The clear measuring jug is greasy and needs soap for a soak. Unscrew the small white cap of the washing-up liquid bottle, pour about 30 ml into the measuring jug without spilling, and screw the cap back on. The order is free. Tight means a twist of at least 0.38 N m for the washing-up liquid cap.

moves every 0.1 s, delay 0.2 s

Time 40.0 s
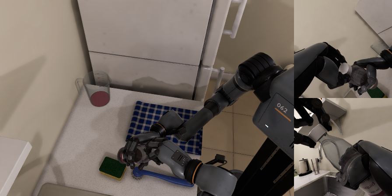C551 R492707348473536410418443502012t518527620i525561621m506551625r486559619e592728443 L507686346445578530553560441021t518472623i525431625m506438624r486458556e611705282

L499500503471540516500
L499500503470541516500e469456502
L500500502470541516500
L500500501470540516500
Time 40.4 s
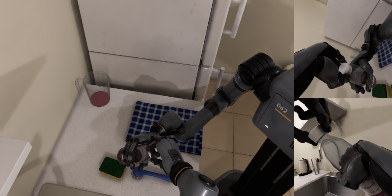C551 R491707348473535410418443502012t518527620i525561621m506551625r486559619e592728443 L507685347445578530495533406021t518472623i526431625m506438624r486458556e599691283

L500501502470540517500
L501501502470540517500
L501501502470540516500e483450515
L501502501470540516500e488448512
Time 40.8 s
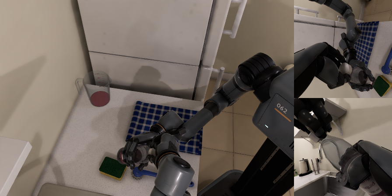C551 R491708348473535410418443502012t518527620i525561621m506551625r486559619e592728443 L507685348444577531437485424021t518472623i526431625m506439624r486458556e588672288

L501502500470540517500e494453512
L501502500470540517500
L501501500470540517500
Rm500485493r500499500 L501502500470540517500
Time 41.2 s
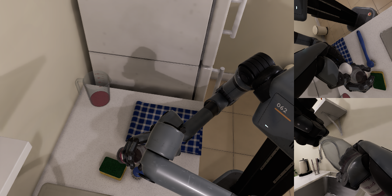C551 R491708348473535410418443502012t517527620i525560621m506551625r486559619e591728443 L507686348445577531417446487021t518472623i526431625m506439624r486458556e585652293

L501502499470541517500
L500502498470541517500
L500502498470540517500
L500501498471540517500
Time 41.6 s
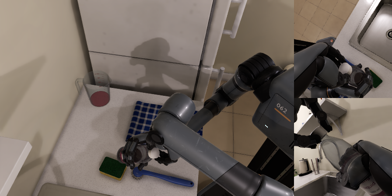C551 R491708348473536410418443502012t517527620i525561621m506551625r486559619e591728443 L508686348445578531447439559021t518472623i526431625m506439624r486458556e586642293

L500501499472539516500
L500501499479528511500
L500501499488515506500t503464484i498525491m500513495
L499501499491511505500
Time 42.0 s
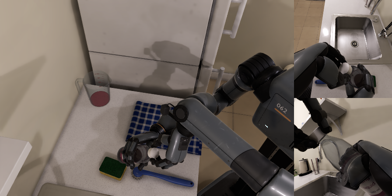C551 R491707348474536410418443502012t517527620i525561621m506551625r486559619e591728443 L508686347445577531505466594021t518472623i526431625m506438624r486458556e590635288

L499501499490513506500
L499501499490515506500
L500500499490515506500
L500500499489515506500
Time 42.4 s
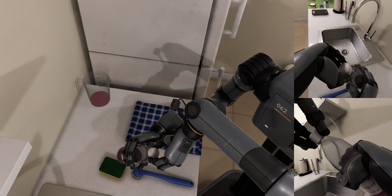C551 R491707348473535410418443502012t517527620i525561621m506551625r486559619e592728443 L508687347445578531526481595021t517472623i526431625m506438624r486458556e592633286

L499500500489515506500
L499501500489515507500
L499501500488515507500
L499500500488515507500t500463483m500510496
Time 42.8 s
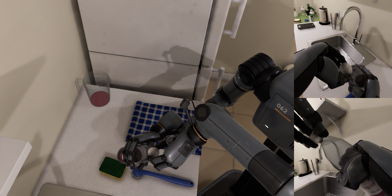C551 R491707348473535410418443502012t518527620i525561621m506551625r486559619e592729442 L508687347445578531547498588020t520472623i526431625m506440624r486458556e595630283

L499500499489515507500
L499500499491513506500t497463483m500508496
Rt502532489r500498500 L499500500493510504500
L499500501495506503500
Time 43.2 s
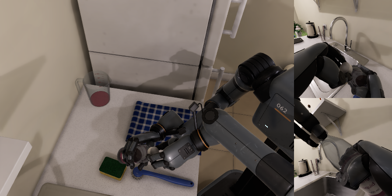C551 R491707348473535410418443503012t518527620i525561621m506551625r486559619e592729442 L508687346445578531563515576019t523472623i526430625m506442624r486458556e598629280

Lt494464483i498526490m500507497
hold
hold
Lt496471488i498522493m500506497
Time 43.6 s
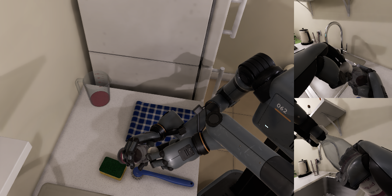C551 R491707348472534410418443503012t518527620i525561621m506551625r486558620e593729442 L508687346445578531567520571019t523471623i526430625m506442624r486458556e598628279

Lt497488497i499509498m500502499
Lt500501500i500499500m500499500
Lt499501500
Rr500497499 Lt498501500i500498500m500498500
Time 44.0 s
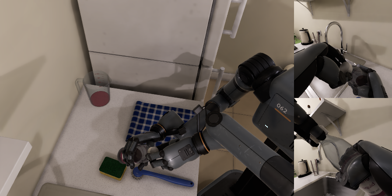C551 R491707348472534410418443503012t518527620i525561621m506551625r486558620e592729442 L508687346445578531567520571021t525472623i526429625m506441624r486458556e598628279

Lt498501500i500498500m500496501
R502499499502500502500 Lt498504500i500495500m500492501r500500501
Lt495510500i501491500m500480501r500501505
Lt494512500i501493500m500476501r500503506
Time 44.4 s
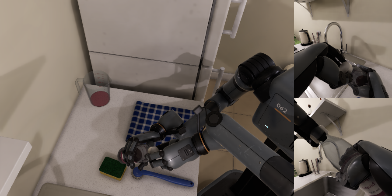C551 R491707348473535410418443502012t518527620i525561621m506551625r486557619e592728443 L508687346445578530568521571025t524475623i526427625m506441623r486458556e598628279

L500499500t495507500i500498499m500485500r500502507
Lt497502500i500502499m500497500r500501505
Lm500503500r500500504
Li500501500m500504500
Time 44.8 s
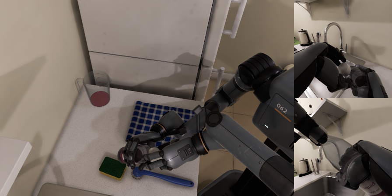C551 R492707348473535411419442502012t518527620i525561621m506551625r486557619e592728443 L507687346445577530568521570050t518485623i527420625m506418624r487460563e598628280

L503497499
L505494497
L510488495
R500499500 L515483493
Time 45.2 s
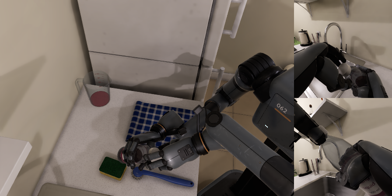C551 R492707348473536411419442502012t518527620i525561621m506551625r486557619e592728443 L508686346444577530568521570047t517485623i526422624m506422624r487460566e599627279

R497499501500501499500 L520479490
R491500502498502497500 L523477489
R480501505496503494500t501532489m500486494 L525478488
R470502507494504492500 L526480488e526486487
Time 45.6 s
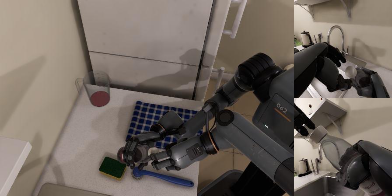C551 R490707348472535411418443503012t518527620i525561621m506551625r486557619e591729441 L515678343444577530568521570047t517485623i526422624m506422624r487460566e607622273

R461504509492505490500 L526481488
R456504510490507488500e478502482 L526481489
R455504510490507487500e477502479 L524483489
R455503510490507487500e476501477 L522486490
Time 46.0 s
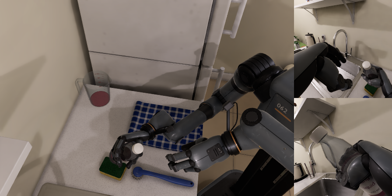C551 R476709352471529409411456514013t518527620i525560621m506551625r486557619e583730436 L527669337444577530568521570047t517485623i526422624m506422624r487460566e619617268

R454503510490508487500e475500476 L516490493
R454504510490508487500e475498475 L509493496
R456507509491507488500 L504497499
R459510507492506489500 L501499500
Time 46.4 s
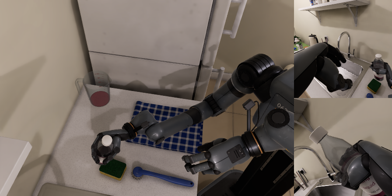C551 R455710356466520408407478530013t518527620i525560621m506551625r486557619e572729426 L535663334444577530568521570047t517485623i526422624m506422624r487460566e627616264

R466515502493505491500
R475520498495504493500
R484523497497503496500
R492523497499502498500
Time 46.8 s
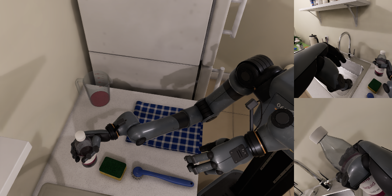C551 R438716358462513408408497538013t517527620i525560621m506551625r486557619e563727418 L535663334445577530568521570047t517485623i526422624m506422624r487460566e628615264

R497519498
R500513499
R501508499
R501504500
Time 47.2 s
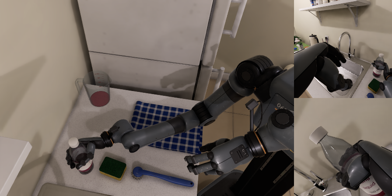C551 R435725357460512409408500540013t517527620i525560621m506551625r486557619e562727415 L535663333445577530568521570047t517485623i526422624m506422624r487460566e628615264

R500501500
hold
hold
R500500500500500499500
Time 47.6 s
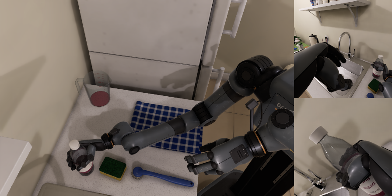C551 R435727357460512409408500540013t517527620i525560621m506551625r486557619e562727415 L535663333445577530568521570047t517485623i526422624m506422624r487460566e628615264

hold
Rt501518496i500495499m500492497r500499500
Rt500502500i500499500m500499500r500499500
Rt500499500i500501500m500501500r500501500
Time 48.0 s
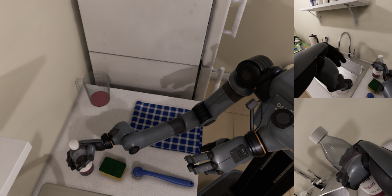C551 R435727357460513409408501540013t517527620i525560621m506551625r486557619e562727415 L535663334445577530568521570047t517485623i526422624m506422624r487460566e628615264

Ri500502500m500501499r500502500
Rt500502499i500502500m500501499r500503500
Ri500502500m500502499r500503500
Rt500496501i501510502m500511500r499513500
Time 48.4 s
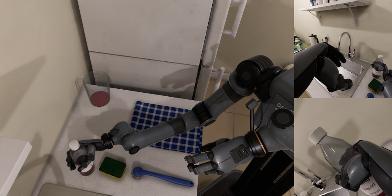C551 R435727357460513409408501540022t517520621i525564621m506554626r486559620e562727415 L535663333445577530568521570047t517485623i526422624m506422624r487460566e628615264

Rt500489503i502520503m500521499r498519501
Rt500482502i503529501m500536497
Rt500479501i503531499m500523499r498519501
Rt500474497i502519500m500521500r498518500
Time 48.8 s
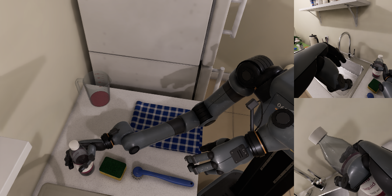C551 R435727357460513409408501540046t517512623i527580624m506570625r485575621e562727415 L535663333445577530568521570047t517485623i526422624m506422624r487460566e628615264

Rt500480497m500515501r498521500
Rt500492498i500503499m500513500r499514500
Ri500501500
Rt500505502i500497501m500500499r500501500
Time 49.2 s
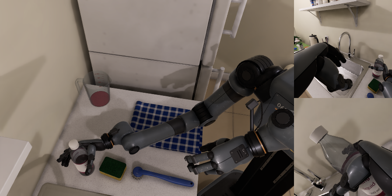C551 R435727357460513409408501540096t517484621i529605624m506599625r483598621e562727415 L535663333445577530568521570047t517485623i526422624m506422624r487460566e628615264

Rt500512504i499491503m500496500r501494500
Rt500516505i499488504m500494501
Rt500509503i500493502m500497501
R501500501t500502501i500497501
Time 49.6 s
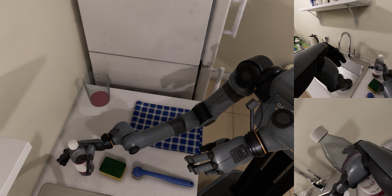C551 R435727357460513409408501540095t517490623i529602625m506600624r483599621e562727415 L535663333445577530568521570047t517485623i526422624m506422624r487460566e628615264

R502499503t501500500i500498501m500502500
R504498507t501500500i500499500
R506497513t501499500
R509496520t500499500i500501500
